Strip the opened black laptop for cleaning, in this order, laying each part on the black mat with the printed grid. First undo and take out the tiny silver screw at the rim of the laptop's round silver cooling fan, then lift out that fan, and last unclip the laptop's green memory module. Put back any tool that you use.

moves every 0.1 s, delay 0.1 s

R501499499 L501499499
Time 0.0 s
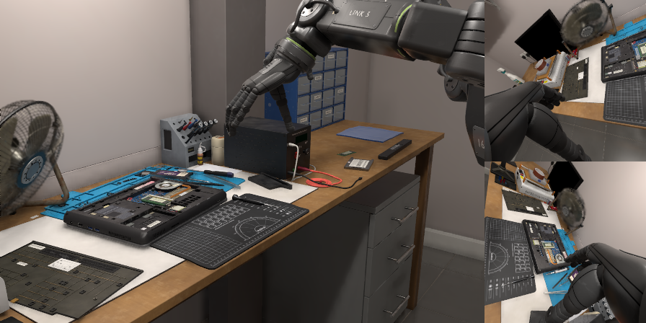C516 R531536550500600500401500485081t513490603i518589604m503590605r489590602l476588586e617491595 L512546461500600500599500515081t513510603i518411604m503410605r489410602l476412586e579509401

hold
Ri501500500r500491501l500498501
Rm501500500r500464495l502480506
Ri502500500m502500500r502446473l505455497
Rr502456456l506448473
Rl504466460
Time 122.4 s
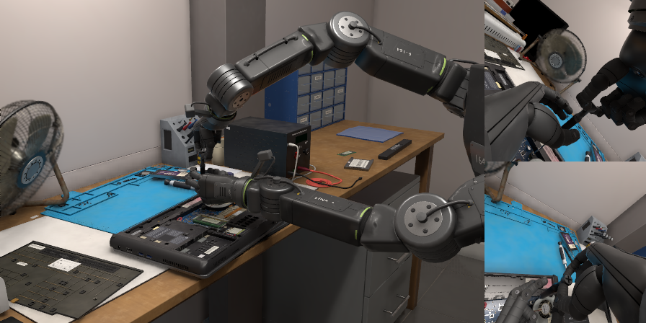C516 R482577520493600504460493592003t514528589i515548591m505538553r491536547l482535543e559514535 L482584518463499593593500537023t513478605i520443606m505443605r492466555l482467550e580583442

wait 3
R501499500
R500500500
hold
R501501499
R501501499
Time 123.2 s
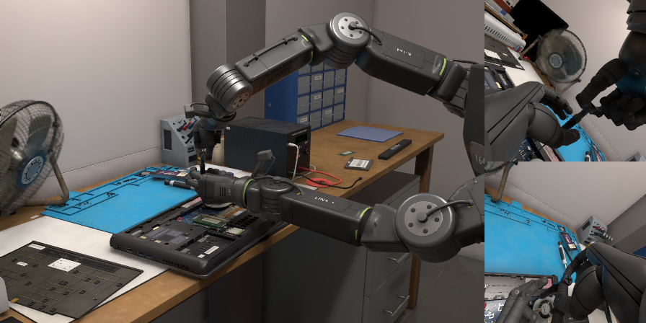C516 R482577520493600504460493592003t514528589i515548591m505538553r491536547l482535543e558515535 L482584518463499593593500537023t513478605i520443606m505443605r492466555l482467550e580583442

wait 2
R501503500
R502504500
R502505500
R502505500500497500500
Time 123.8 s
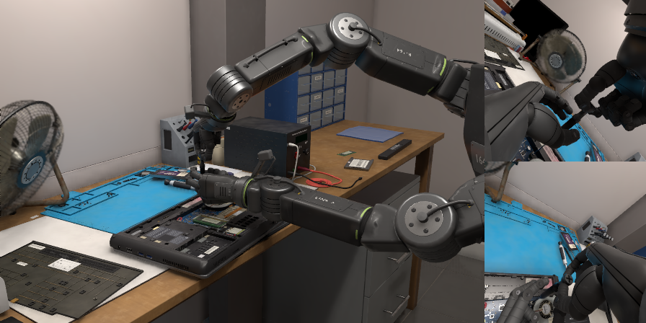C516 R482577520493600504460493591002t514528589i515548591m505538553r491536547l482535543e558515535 L483583518463499593593500537023t513478605i520443606m505443605r492466555l482467550e580583442

R501505500500483500500
R501505500500466500500
R501505500500452499500e510496554
R502505499500446499500e510511567
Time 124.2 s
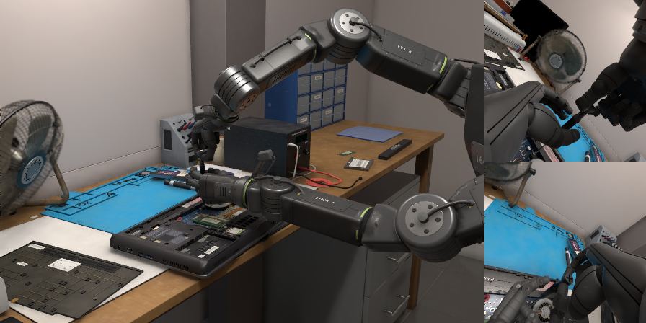C516 R482578520492600503441493580002t515528588i515548590m505538553r491536547l482535543e559513539 L483583518463499593593500537023t513478605i520443606m505443605r492466555l482467550e580583442

R501505498500444500500e510528572
R500504499499444500500e512533566
R500504500499444501500
R500503501499445501500
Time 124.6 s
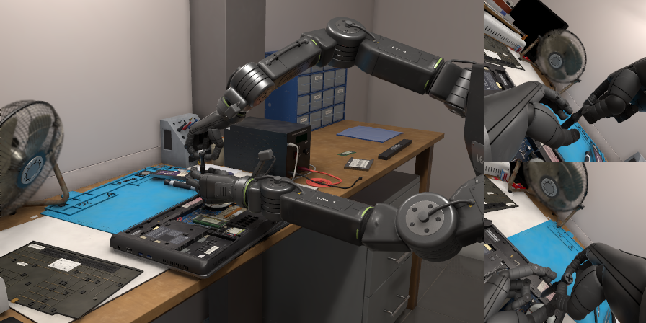C516 R482578520493600497403494523003t517528588i515548590m505538553r491536547l482535543e564520565 L483583518463499593593500537023t513478605i520443606m505443605r492466555l482467550e580583442

R500504500500444501500
R499504500500444501500
R499504500499444501500
R499504500499445501500
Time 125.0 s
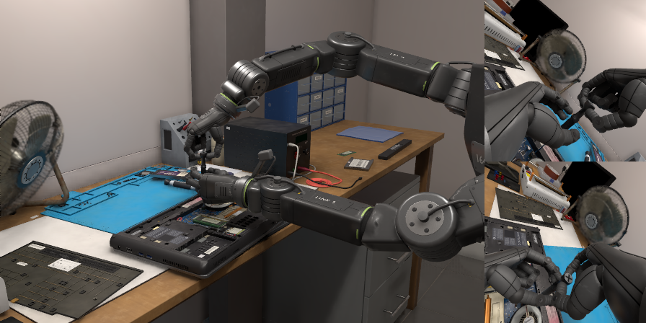C516 R482578519496600494405494468003t517528589i515548590m505538553r491536547l482535543e566525573 L483583518463499593593500537023t513478605i520443606m505443605r492466555l482467550e580583442

R499504500499444501500
R500504499499444500500
R501504498499446500500e476523459
R501504498498449500500e471515440
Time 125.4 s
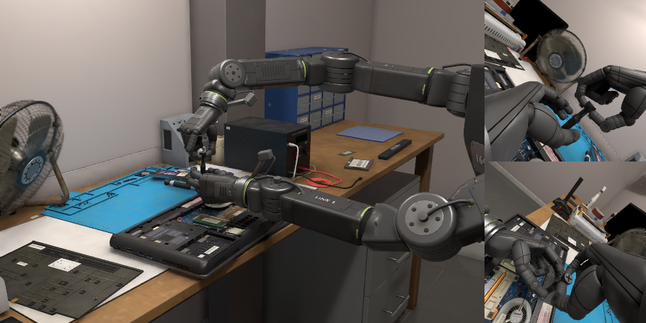C516 R481578520500600493441495419003t517528589i515548590m505538553r491536547l482535543e563536571 L483583518463500593593500537023t513478605i520443606m505443605r492466555l482467550e580583442

R502501497498461500500
R503496497
R503495498500500500500
R503496500500521500500
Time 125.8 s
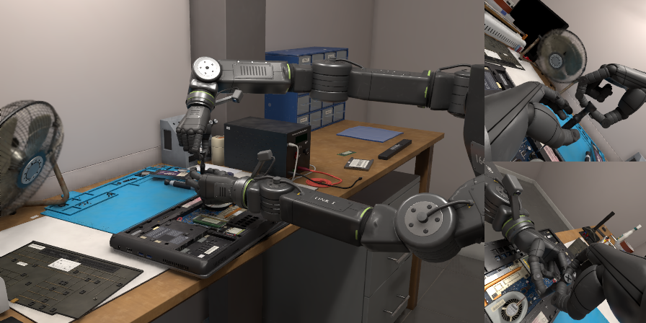C516 R481577519503600492477493403003t517528589i515548591m505538553r491536547l482535543e556539555 L482584518463499593593500537023t513478605i520443606m505443605r492466555l482467550e580583442

R503496501500537500500
R504496500500548501500
R503497500500557501500
R503498499499562501500e520465523
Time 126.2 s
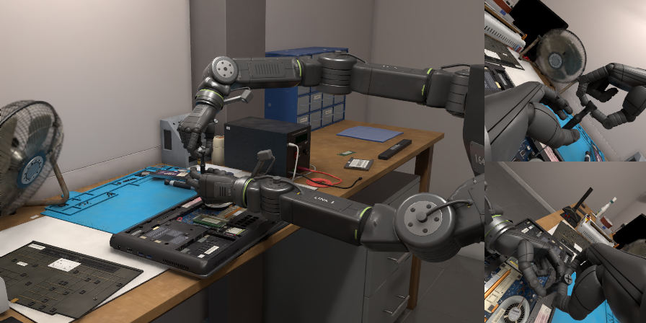C516 R481577520501600494440495420003t515528589i515549591m505538553r491536547l482535543e561536568 L482584518463500593593500537023t513478605i520443606m505443605r492466555l482467550e580583442

R503498499498563502500
R503498499498564502500
R503498499499567502500
R501498500500570502500
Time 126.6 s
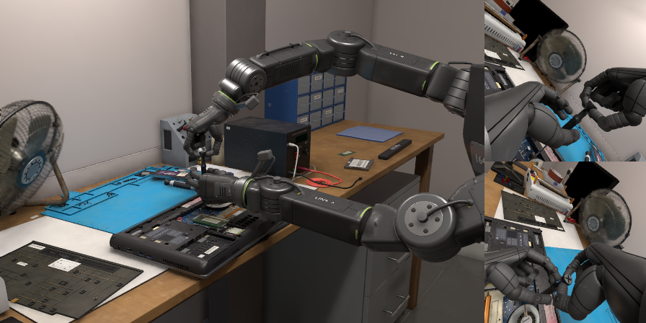C516 R482577520496600494401495490003t515528589i515549591m505538553r491536547l482535543e566522571 L482584518463499593593500537023t513478605i520443606m505443605r492466555l482467550e580583442

R501497500501573502500e481482447
R501497500502574502500e478487434
R502498499502575501500e478491420
R503498499502569500500e483491409
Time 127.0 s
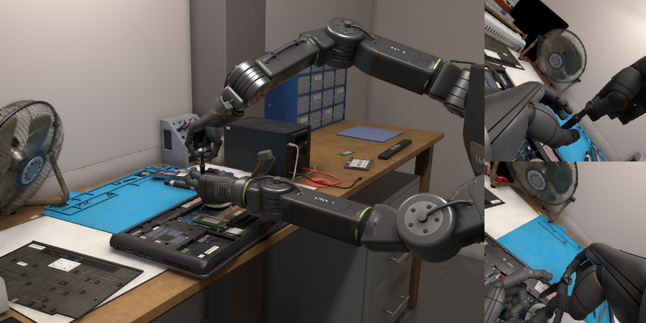C516 R482577521492600498419495558003t515528589i515549591m505538553r491536547l482535543e562517559 L482584518463499593593500537023t513478605i520443606m505443605r492466555l482467550e580583442

R503498497502549500500
R502497497502526501500
hold
hold
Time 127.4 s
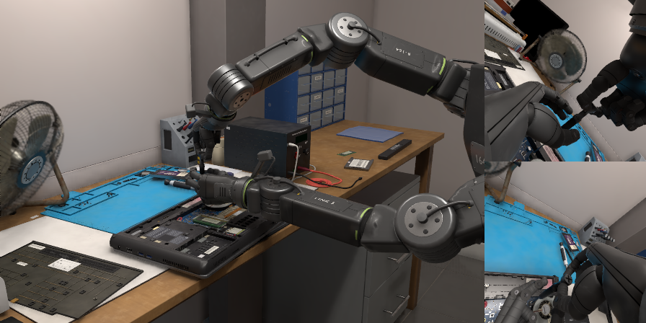C516 R482577520493600504459494591002t515528589i515549591m505538553r491536547l482535543e558515537 L482584518463499593593500537023t513478605i520443606m505443605r492466555l482467550e580583442

R502499499
R502500498
R502501498e499501495
R501501499i503486491
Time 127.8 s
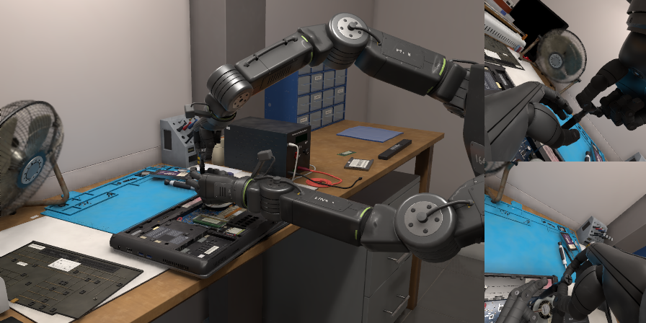C516 R482577520493600504460493591002t515528589i515549591m505538553r491536547l482535543e558515535 L482584518463499593593500537023t513478605i520443606m505443605r492466555l482467550e580583442

hold
hold
hold
hold
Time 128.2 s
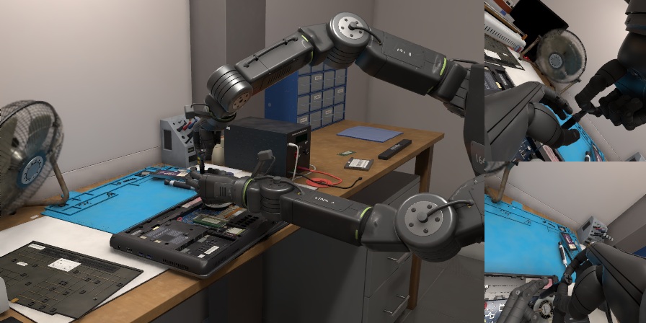C516 R482577520493600504460493591002t515528589i516548591m505538553r491536547l482535543e558515535 L482584518463499593593500537023t513478605i520443606m505443605r492466555l482467550e580583442

R502498500
R502498501
R501498501
R501499501
R501500500
hold
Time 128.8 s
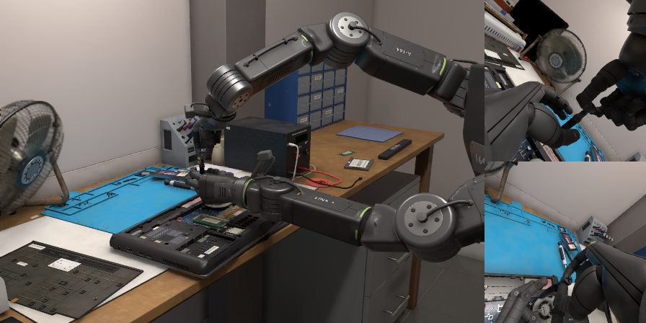C516 R482577521493600504460493591002t514528589i516548591m505538553r491536547l482535543e558514535 L482584518463499593593500537023t513478605i520443606m505443605r492466555l482467550e580583442

R502501500
hold
hold
R501500499
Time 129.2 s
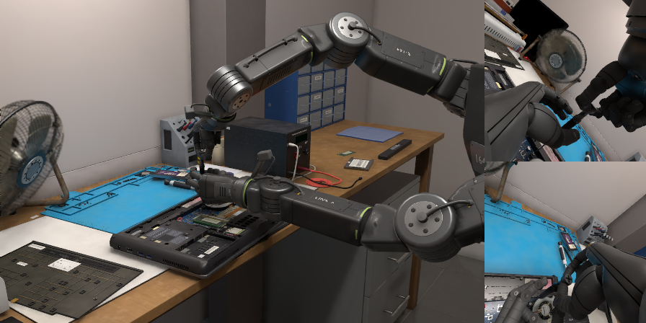C516 R482577521493600504460493591002t514528589i516548591m505538553r491536547l482535543e558515535 L482584518463499593593500537023t513478605i520443606m505443605r492466555l482467550e580583442

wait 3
R501501499
R501503500
R501504500
R501504500500497500500
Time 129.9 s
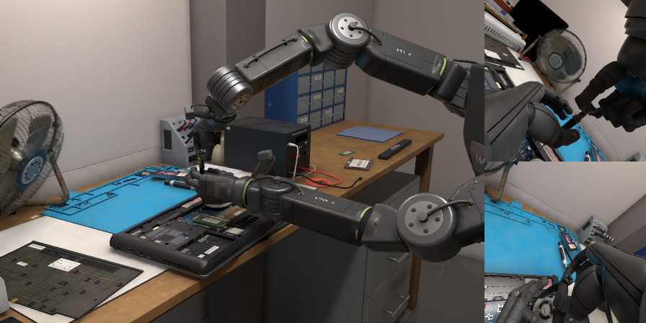C516 R482578521493600504460493591002t514528589i516548591m505538553r491536547l482535543e558515535 L483583518463499593593500537023t513478605i520443606m505443605r492466555l482467550e580583442

R501504499500483500500
R501504499500466500500t502512496
R502504499500453499500e510496553
R502504498500446499500e510511566
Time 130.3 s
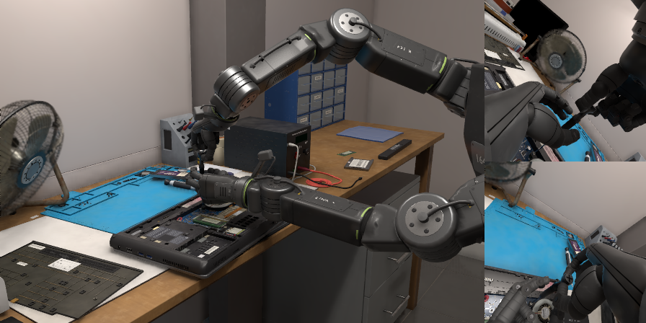C516 R482578521492600503441493580002t515528589i516548590m505538553r491536547l482535543e559513539 L483583518463499593593500537023t513478605i520443606m505443605r492466555l482467550e580583442

R502504498500444500500e510528572
R500503499499444500500e512533566
R500503500499444501500
R499503500499444501500
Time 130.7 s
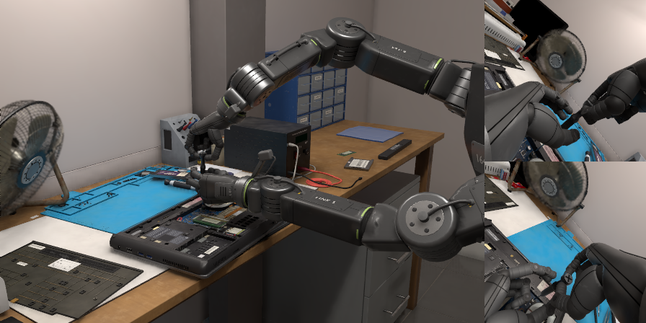C516 R482578520493600498405494531003t517527589i516548590m505538553r491536547l482535543e563517561 L483583518463499593593500537023t513478605i520443606m505443605r492466555l482467550e580583442

R500503500499444501500
R499503500500444501500
R499503500499444501500
R499503500499447502500
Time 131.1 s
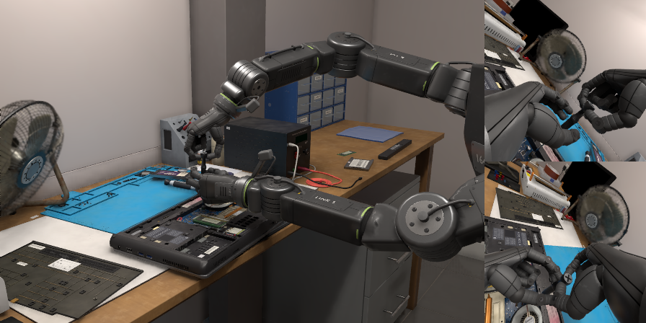C516 R482578519496600494405495468003t517527589i516548590m505538553r491536547l482535543e566525573 L483583518463499593593500537023t513478605i520443606m505443605r492466555l482467550e580583442

R499503500498462502500t499513495i503488494
hold
R501503499499491501500
hold
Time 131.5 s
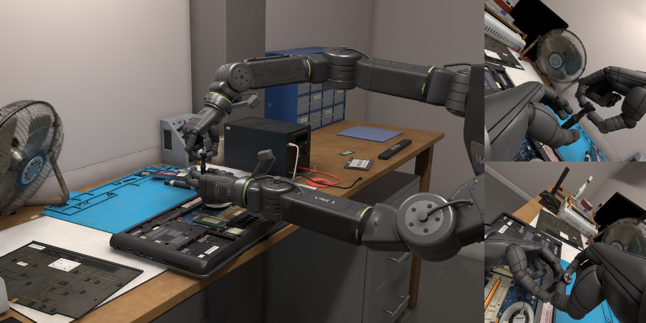C516 R482578519498600492425493434003t518527589i515548590m505538553r491536547l482535543e565533574 L483584518463499593593500537023t513478605i520443606m505443605r492466555l482467550e580583442

hold
hold
hold
R501503500501483499500
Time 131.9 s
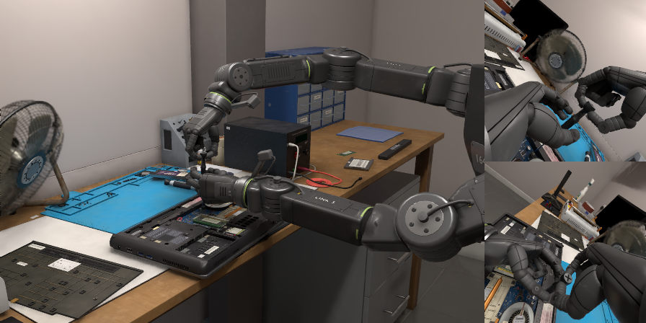C516 R482578519498600491426492433003t518528589i515548590m505538553r491536547l482535543e565534574 L483583518463499593593500537023t513478605i520443606m505443605r492466555l482467550e580583442

R500503500501465499500t498513494i503487492
R500503499501453500500
R500503498500451500500
R502500497499461500500
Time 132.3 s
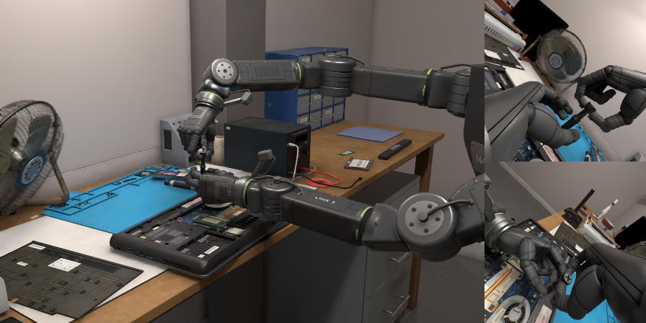C516 R481578520501600493454494411003t517528589i516548590m505538553r491536547l482535543e561538568 L482584518463500593593500537023t513478605i520443606m505443605r492466555l482467550e580583442

R504496497
R503495498499500500500e502496500
R503495500500522500500
R503496502500537500500
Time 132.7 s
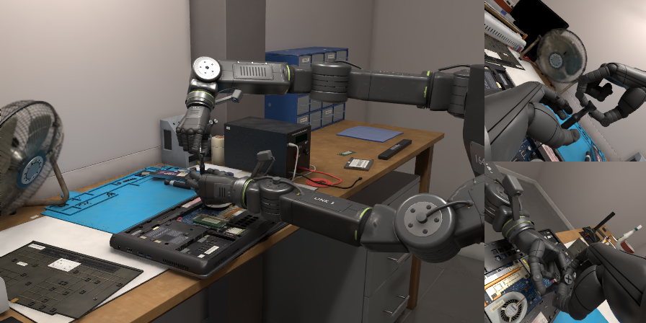C516 R481577519503600492474494404003t515528590i515548591m505538553r491536547l482535543e556539555 L482584518463499593593500537023t513478605i520443606m505443605r492466555l482467550e580583442

R504497501500549500500
R503498500499557501500
R503498499499562501500e520466524
R503498499498563502500
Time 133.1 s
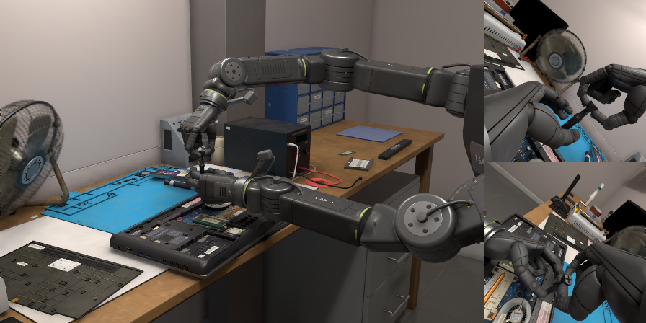C516 R481577520500600494426496432003t514528590i515548591m505538553r491536547l482535543e563534571 L482584518463499593593500537023t513478605i520443606m505443605r492466555l482467550e580583442

R503498499499564502500
R503498500499567502500e495466475
R501498500500571502500
R500497501501573502500
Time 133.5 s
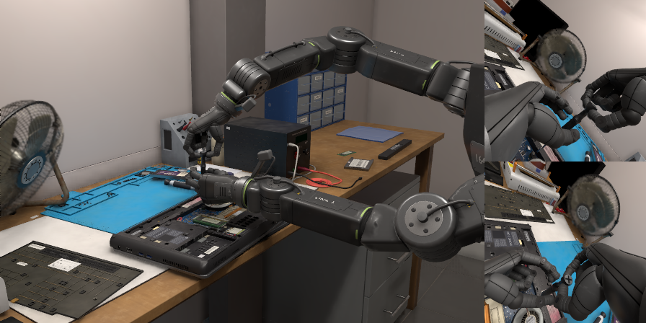C516 R482577520495600495400495500003t514528590i515548591m505538553r491536547l482535543e566522571 L482584518463499593593500537023t513478605i520443606m505443605r492466555l482467550e580583442

R500497501502574502500e477491436
R502498500502574501500e478491421
R503499499502569500500e484490409
R503497497502549501500
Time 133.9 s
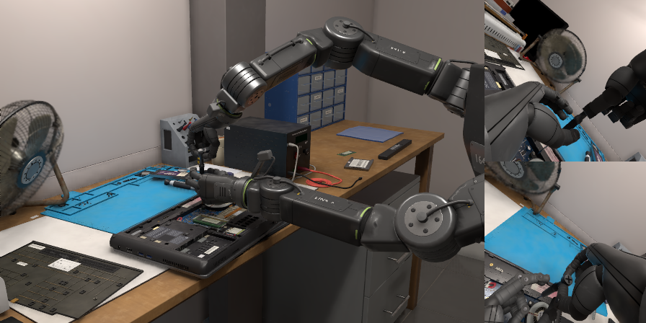C516 R482577521493600500433495574003t514528590i515548591m505538553r491536547l482535543e560517553 L482584518463499593593500537023t513478605i520443606m505443605r492466555l482467550e580583442

Re496497455
hold
hold
R502500499
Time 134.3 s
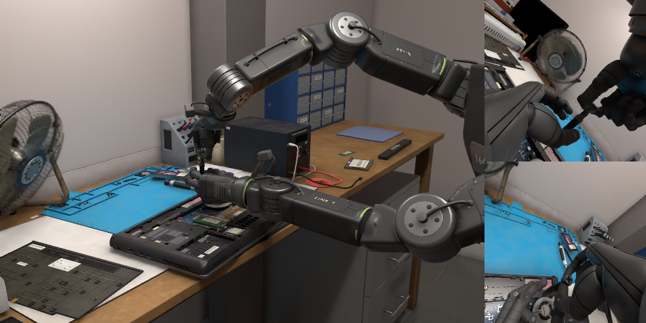C516 R482577521492600504460493591003t514528590i515548591m505538553r491536547l482535543e558514536 L482584518463499593593500537023t513478605i520443606m505443605r492466555l482467550e580583442

R502501499
R502502499
hold
Rt503514493i503487493
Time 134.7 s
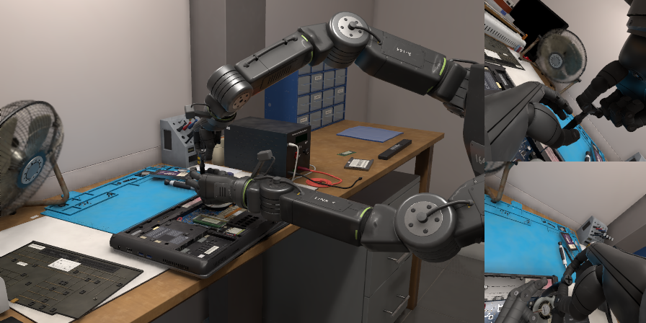C516 R482577521493600504460493591003t514528590i515548591m505538553r491536547l482535543e558514535 L482584518463499593593500537023t513478605i520443606m505443605r492466555l482467550e580583442

hold
hold
R501498499
R501496499
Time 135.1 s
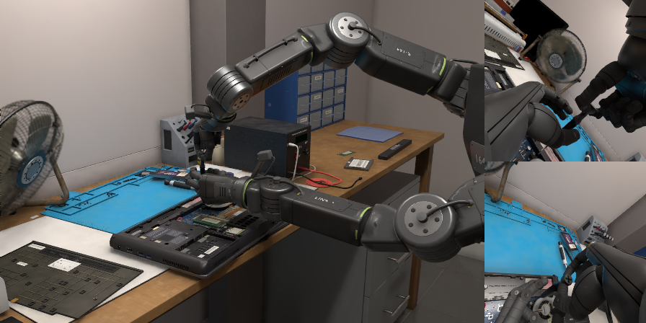C516 R482577521493600504460493591003t514528590i515548591m505538553r491536547l482535543e558515535 L482584518463499593593500537023t513478605i520443606m505443605r492466555l482467550e580583442

hold
R501497498
hold
R501499498
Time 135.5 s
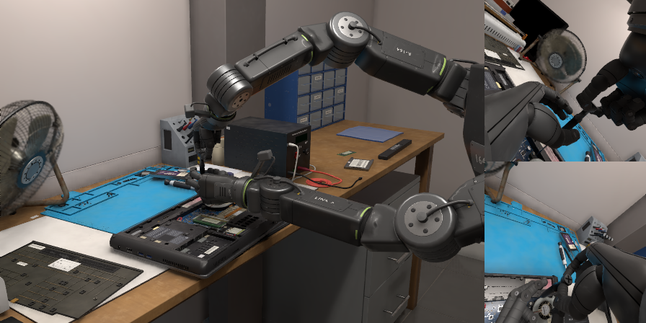C516 R482577520493600504460493591003t514528590i515548591m505538553r491536547l482535543e558514535 L482584518463499593593500537023t513478605i520443606m505443605r492466555l482467550e580583442

R502499498
hold
hold
hold
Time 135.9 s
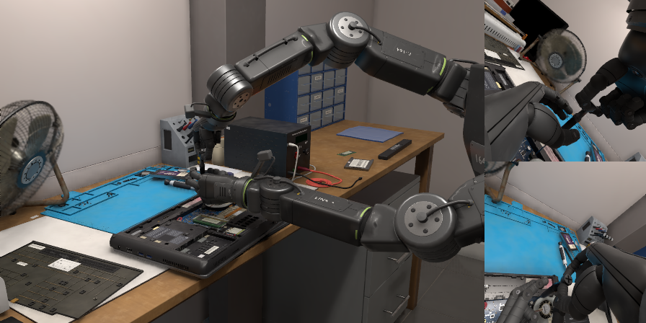C516 R482577520493600504460493591003t514528590i515548591m505538553r491536547l482535543e558514535 L482584518463499593593500537023t513478605i520443606m505443605r492466555l482467550e580583442

R501499499
R500499498
R500500497
R501500498
R501501499
hold
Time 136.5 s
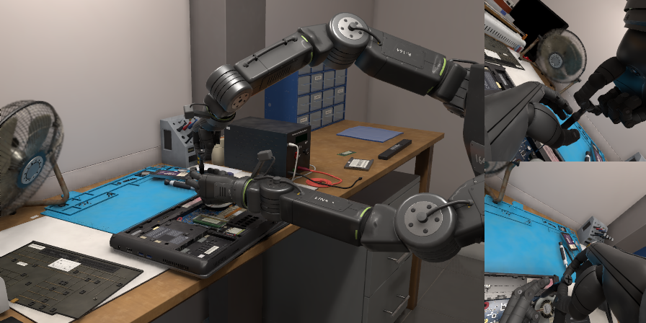C516 R482577520493600504460493591003t514528590i515548591m505538553r491536547l482535543e558515534 L482584518463499593593500537023t513478605i520443606m505443605r492466555l482467550e580583442

R501501500
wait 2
R502502499
R502503499
R502504499
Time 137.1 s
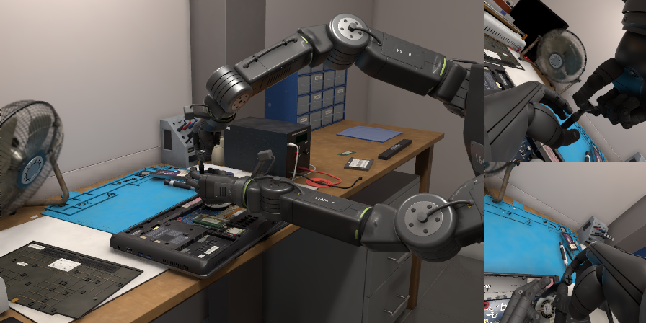C516 R482577520493600504460493591003t514528589i515548591m505538553r491536547l482535543e558515534 L482584518463499593593500537023t513478605i520443606m505443605r492466555l482467550e580583442

R501504500500497500500
R501504501500483500500
R501504502500466499500
R502504501500453499500t503513495e510495554
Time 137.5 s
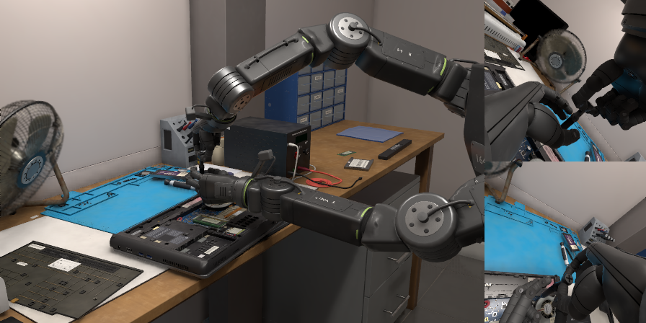C516 R482578520492600504452493587002t515528589i515548591m505538553r491536547l482535543e559513539 L483583518463499593593500537023t513478605i520443606m505443605r492466555l482467550e580583442

R503504500500446499500e511510568
R502504500500444500500e511526573
R501503500499444501500e512534568
R500502501499444501500
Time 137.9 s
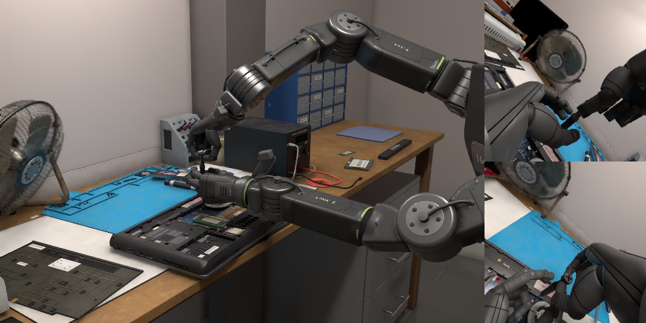C516 R482578520492600500415494552003t518528589i516548590m505538553r491536547l482535543e562515555 L483583518463499593593500537023t513478605i520443606m505443605r492466555l482467550e580583442

R500502501499444501500
R500503500500444501500t498513494i503488494
R499503500500444501500
R499503500499445501500
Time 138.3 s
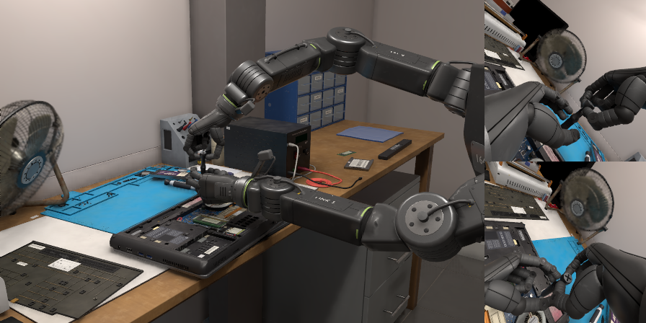C516 R482578519495600495401494492003t519528589i515548590m505538553r491536547l482535543e566524571 L483583518463500593593500537023t513478605i520443606m505443605r492466555l482467550e580583442

R499503500499445501500
R499503500499444501500
R500503499499444501500
R501503498498446500500e474523458
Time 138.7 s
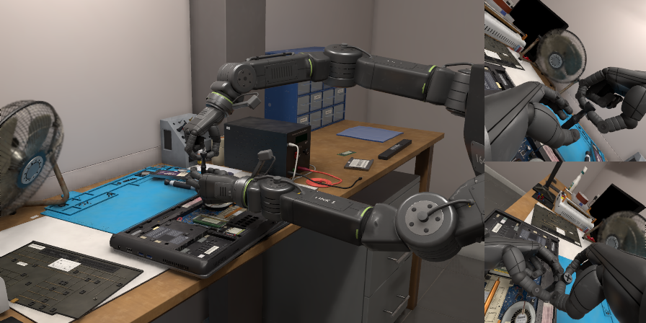C516 R482578520499600493424495435003t519528589i515548590m505538553r491536547l482535543e564533573 L483583518463500593593500537023t513478605i520443606m505443605r492466555l482467550e580583442

R501503497498448500500
R502499497498460500500t497513494
R503495496
R503494498500500500500
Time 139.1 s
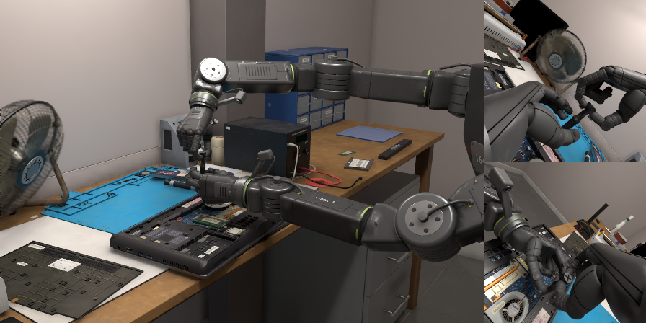C516 R481578520503600492471494404003t519528589i515548590m505538553r491536547l482535543e557539558 L482584518463499593593500537023t513478605i520443606m505443605r492466555l482467550e580583442

R503495500501522500500
R503495501500537500500i503486492e522491551
R504497500500548501500e526482550
R503497499499557501500
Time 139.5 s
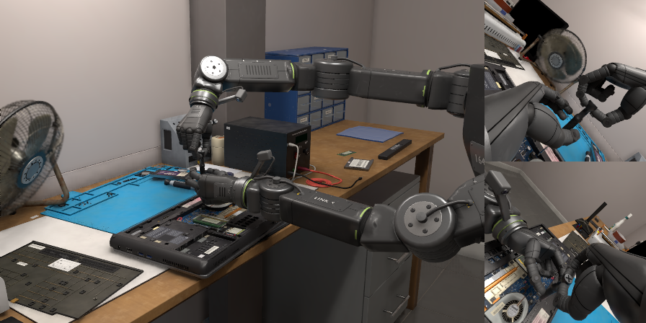C516 R481577520502600493459495409002t515528589i515549592m505538553r491536547l482535543e559538564 L482584518463500593593500537023t513478605i520443606m505443605r492466555l482467550e580583442

R503498498499562501500
R503498498498564502500
R503498499499564502500
R503498499499567502500e495466474
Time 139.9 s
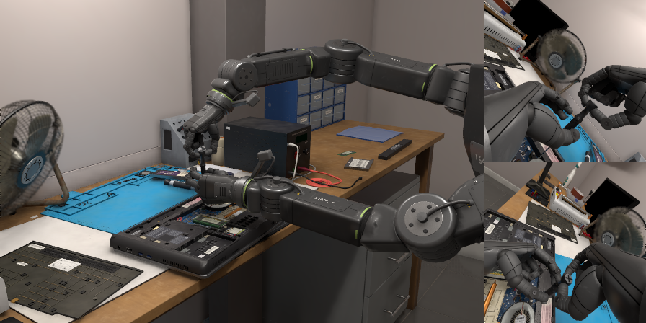C516 R481577520498600494411495455002t514528589i515549592m505538553r491536547l482535543e566528574 L482584518463499593593500537023t513478605i520443606m505443605r492466555l482467550e580583442

R502498500500570502500
R501497500501573502500
R501497500502574502500e478488434
R502498499502575501500e478491420
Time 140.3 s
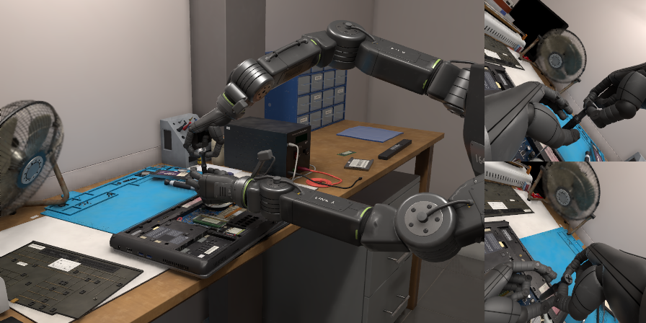C516 R482577520494600496405495530002t514528589i515549592m505538553r491536547l482535543e564518564 L482584518463499593593500537023t513478605i520443606m505443605r492466555l482467550e580583442

R503498498502569500500e484490409
R503497497502549501500e491494427
hold
hold
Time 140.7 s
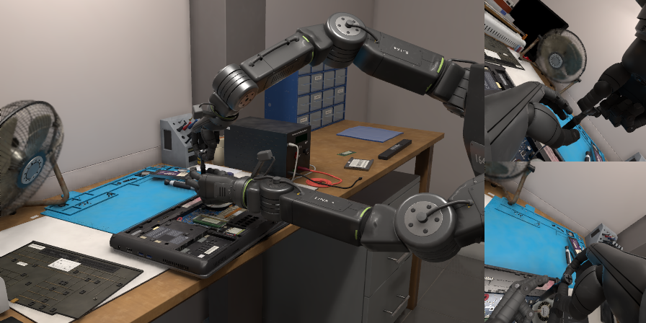C516 R482577521493600503453494588002t514528589i515549592m505538553r491536547l482535543e559514539 L482584518463499593593500537023t513478605i520443606m505443605r492466555l482467550e580583442

hold
hold
hold
R500499501
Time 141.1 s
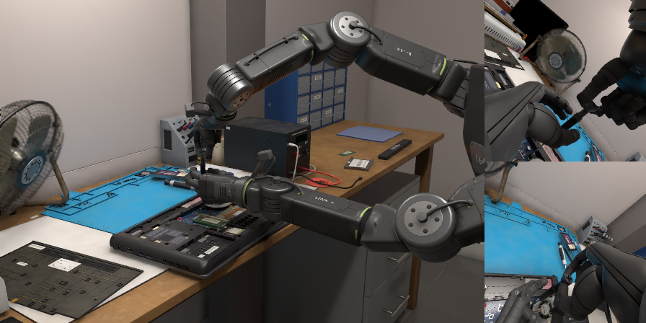C516 R482576520493600504460493591002t514528589i515549592m505538553r491536547l482535543e559514535 L482584518463499593593500537023t513478605i520443606m505443605r492466555l482467550e580583442

R499499503
R499500503
R500501502
R500502500
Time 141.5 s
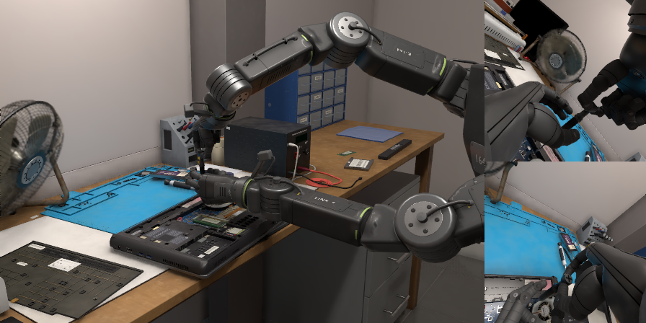C516 R481577521493600504460493591002t514528589i515549592m505538553r491536547l482535543e558515535 L482584518463499593593500537023t513478605i520443606m505443605r492466555l482467550e580583442

R501502500
hold
Rt502512495i503486490
hold
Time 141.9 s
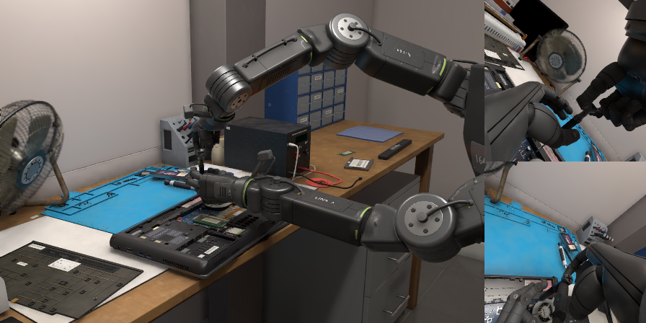C516 R481577521493600504460493591002t514528589i515549592m505538553r491536547l482535543e558515535 L483584518463499593593500537023t513478605i520443606m505443605r492466555l482467550e580583442

hold
R501502499
R501503499
R501504499
R501505499500497500500
R502505499500483500500
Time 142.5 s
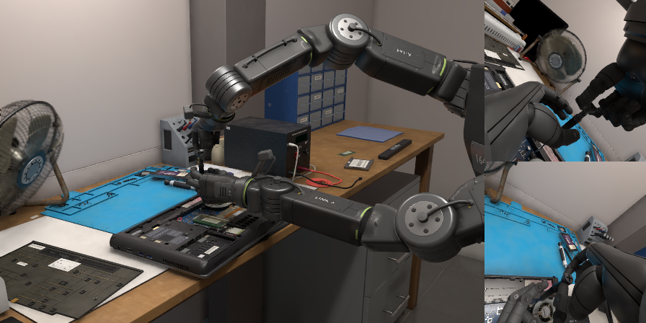C516 R481577521492600504460493591002t514528589i516548591m505538553r491536547l482535543e558515535 L483583518463499593593500537023t513478605i520443606m505443605r492466555l482467550e580583442

R503505499500466499500e507492537
R503504498500452499500e509499557
R503504497500446499500e510513568
R502504496499444500500e511527570
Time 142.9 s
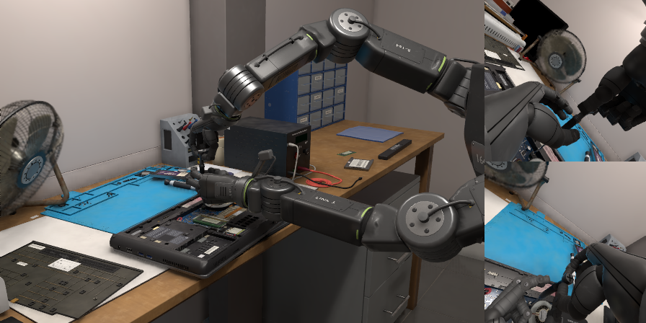C516 R482578521492600501424493565002t515528588i516548590m505538553r491536547l482535543e561514550 L483583518463499593593500537023t513478605i520443606m505443605r492466555l482467550e580583442

R501503498499444501500t501512496i502487493e513529563
R501502499499444501500
R501502500500444501500
R501503499500444501500
